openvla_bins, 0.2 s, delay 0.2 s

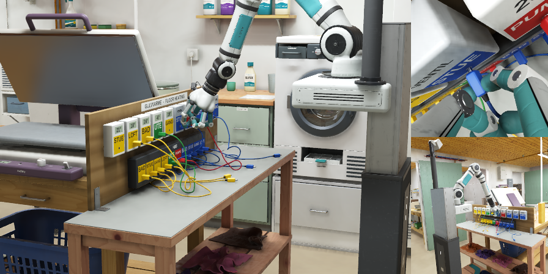R -68 -43 2380, -53 80 27, 76 59 -27, 39, tips 0 28 100, 12 0 143, 16 22 108, -16 22 108, -12 0 142. Base. Camera 562, 0 -98 -18

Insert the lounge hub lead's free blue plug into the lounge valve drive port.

127 128 128 128 128 128 62 128 128 128 128 128 128 128 128 128 128 128 128 128 128 128 128 128 128
